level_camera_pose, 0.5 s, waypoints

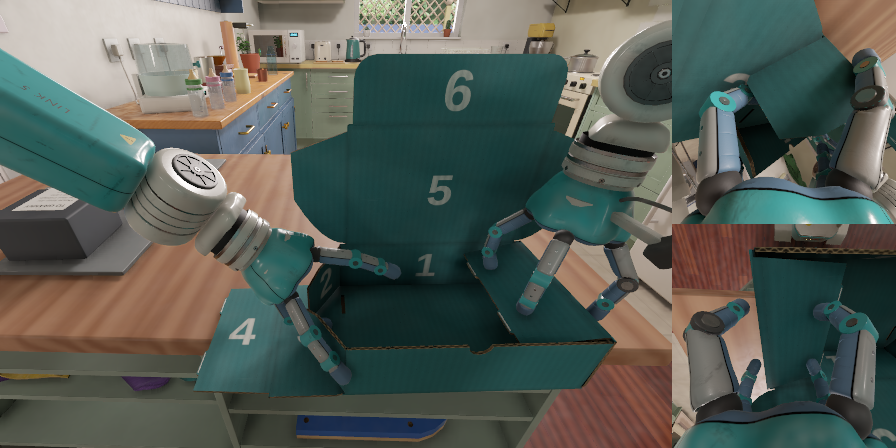R 228 237 262, -9 100 -1, -73 -6 68, 91, tips 0 -54 123, 48 0 123, 0 51 123, -51 0 123. L 11 272 259, 74 67 0, -1 1 100, 126, tips 0 84 117, 36 0 122, 0 -88 113, -73 0 123. Base. Head 0 31. Camera 1151, 0 52 85, 100 0 0
R557559315491600499427494568091t500500500i500500500m500500500r500500500 L503568315574567500499501600126t500500500i500500500m500500500r500500500 B500500500 E500500

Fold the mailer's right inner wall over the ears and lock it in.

R558565316500600500427500568075t500508500i493500500m500491500r509500500 L503570314575566500499501600126t500495503i516500500m500509505
